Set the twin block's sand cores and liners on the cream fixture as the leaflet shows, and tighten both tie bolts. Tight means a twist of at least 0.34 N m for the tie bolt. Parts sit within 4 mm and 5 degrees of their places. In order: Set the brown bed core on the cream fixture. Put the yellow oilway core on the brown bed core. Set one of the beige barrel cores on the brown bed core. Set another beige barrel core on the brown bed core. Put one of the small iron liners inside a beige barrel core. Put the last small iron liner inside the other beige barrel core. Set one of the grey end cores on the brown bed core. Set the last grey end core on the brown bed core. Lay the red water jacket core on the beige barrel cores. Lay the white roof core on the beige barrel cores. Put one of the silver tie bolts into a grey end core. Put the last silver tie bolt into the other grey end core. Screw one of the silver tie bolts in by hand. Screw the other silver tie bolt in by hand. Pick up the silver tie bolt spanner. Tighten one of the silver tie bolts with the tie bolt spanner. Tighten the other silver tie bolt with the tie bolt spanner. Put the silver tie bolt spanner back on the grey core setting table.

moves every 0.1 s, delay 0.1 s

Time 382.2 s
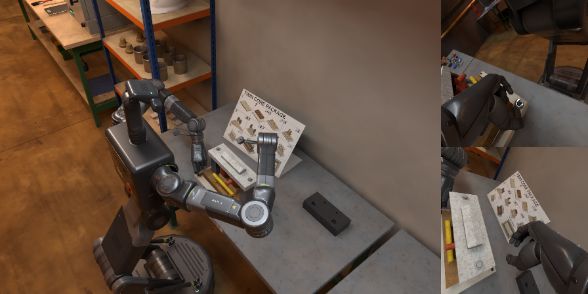C543 R542757509500600501518499598024t515527625i524566625m506566625r490540566l479539559e527723409 L468814545499600500493500600022t516479606i517429607m506456574r490460566l478461559e414747620

L499499500500500499500t500501500
hold
hold
hold
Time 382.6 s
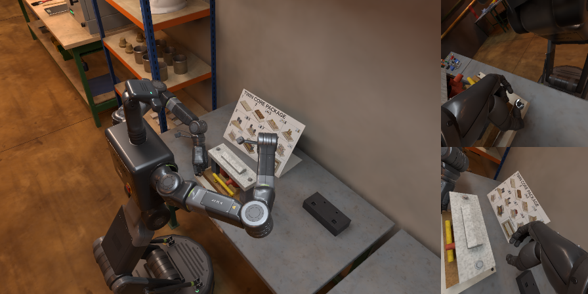C543 R542757509500600501518499598024t515527625i524566625m506566625r490540566l479539559e527723409 L469815544500600500494500600023t516479606i517426607m506456574r490460566l478461559e416748619

hold
L499499501
L499499502
hold
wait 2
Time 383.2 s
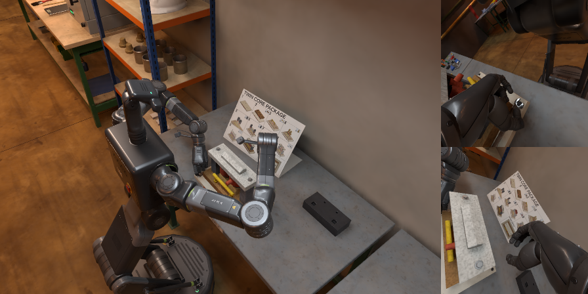C543 R542757509500600501518499598024t515527625i524566625m506566625r490540566l479539559e527723409 L469815545500600500494500600023t516479606i517426607m506456574r490460566l478461559e415748619

L500500499500500496500t500499500i499501500
L500501499501501493500t500496499i500503499m500500499r500500499l501500499
L500501499501501491500t500499500i500501500m500500501r500500501l501500500
L500501500500501490500t500497499i500503499m500500499r500500499l501500499
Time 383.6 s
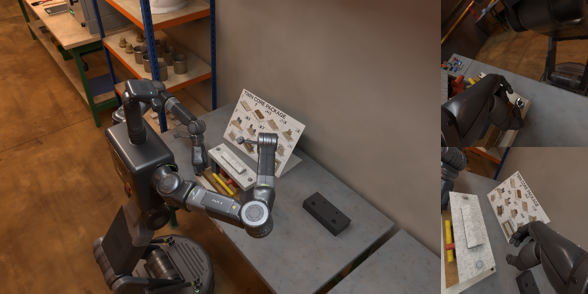C543 R542757509499600501518499598024t515527625i524566625m506566625r490540566l479539559e527723409 L470815545506600501495500600020t516477606i517428607m506456574r490460566l479461559e414748620

L500502500500501489500t500501501i500500501m500500501r500500501l500500501
L500502500501502489500
L500502499501502490500
L501501499500501490500
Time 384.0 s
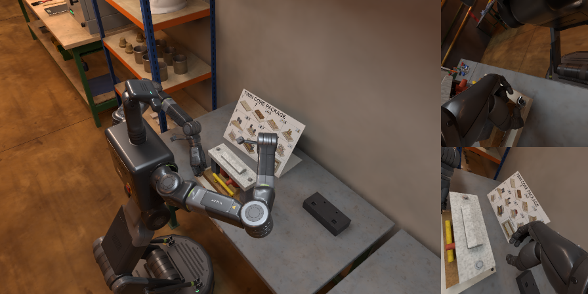C543 R542757509500600501518499598024t515527625i524566625m506566625r490540566l479539559e527723409 L471816545521598501497500600020t516477606i517429608m506456574r490460566l479461560e410750620

L501502499500501489500
L501502500500501489500
L500504499500501490500
L500505500500501491500
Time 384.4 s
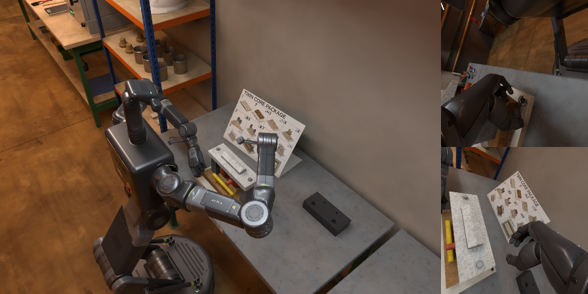C543 R542757509500600501518499598024t515527625i524566625m506566625r490540566l479539559e527723409 L472817544536593501498500600021t516478607i517428608m506456574r490460567l479461560e405751621

L500508500500501494500
L500509500
L499507500500500499500
hold
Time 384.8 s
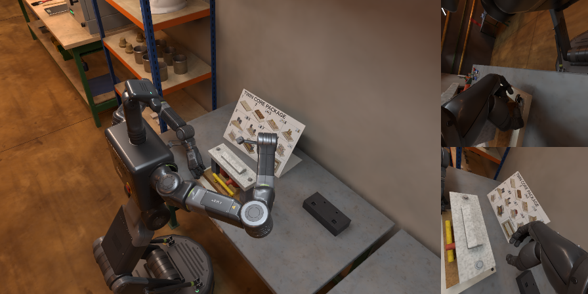C543 R542757509500600501518499598024t515527625i524566625m506566625r490540566l479539559e527723409 L472821544542591500499500600021t516478607i517428608m506456574r490460567l479461560e403754621

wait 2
L500500500
L500502500
L500504500
L500504500e504499500
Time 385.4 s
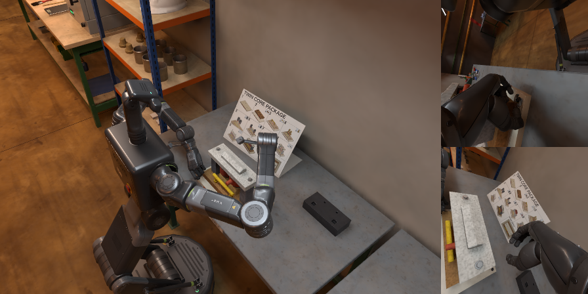C543 R542757509500600501518499598024t515527625i524566625m506566625r490540566l479539559e527723409 L473821544542591501499500600021t516478607i517428608m506456574r490460567l479461560e402755620

L499504500
L499503500
L499502500
L499499500
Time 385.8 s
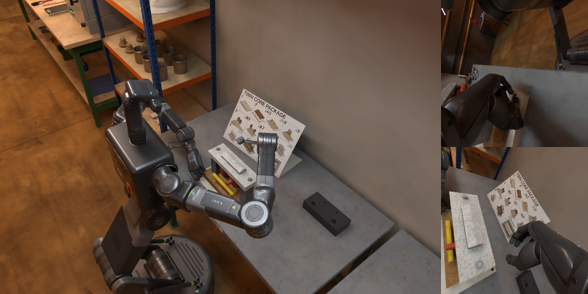C543 R542757509500600501518499598024t515527625i524566625m506566625r490540566l479539559e527723409 L473823544542591501499500600021t516478607i517428608m506456574r490460567l479461560e403755620

Li500499500
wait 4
Lt501499500i500501500
Lt501495500i500505500
hold
Li500505500
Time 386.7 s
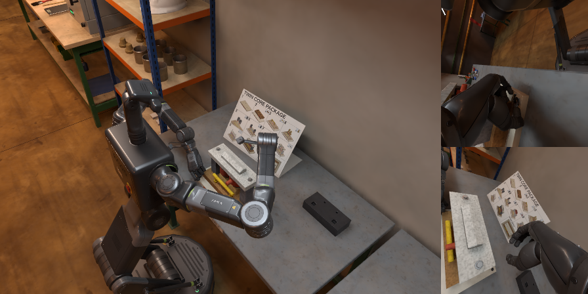C543 R542757509500600501518499598024t515527625i524566625m506566625r490540566l479539559e527723409 L472823544542591501499500600017t517475607i517430608m506456574r490460567l479461560e403755620

Li500504500
Lt499502499i500501499r500500499
Lt500500499i501502499m500500497r500500497l500500498
hold
Lt500497499i500504499m500500497r500500497l501500497
Li500504499m500500497r500500497
